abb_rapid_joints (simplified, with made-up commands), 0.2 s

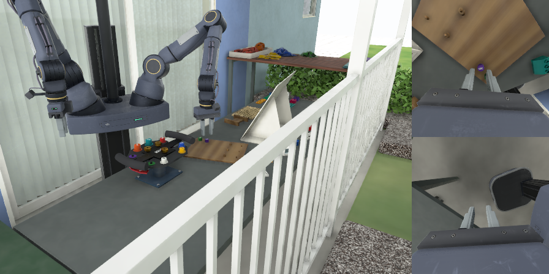R joints -12 13 -22 130 -25 38 117, 321 -261 159, 0 0 -100, -96 28 0, 27. L joints 55 37 38 123 -72 42 32, 346 323 55, 0 0 -100, -11 -99 0, 27. Torso joints 539. Base. Camera 1524 -305 597, -81 43 -39, 47 88 0
T_ROB_R: MoveAbsJ [-12.4,12.9,-21.8,130.0,-25.0,37.6,117.4], v10, fine, tool0;
T_ROB_R: g_MoveTo 26.7;
T_ROB_L: MoveAbsJ [54.9,37.2,37.7,123.1,-72.3,42.1,31.5], v10, fine, tool0;
T_ROB_L: g_MoveTo 26.6;
Set_torso [539.3];
Set_base [0.0,0.0,0.0];

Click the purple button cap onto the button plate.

T_ROB_L: MoveAbsJ [53.8,41.0,34.6,122.0,-76.4,40.5,34.1], v150, fine, tool0;
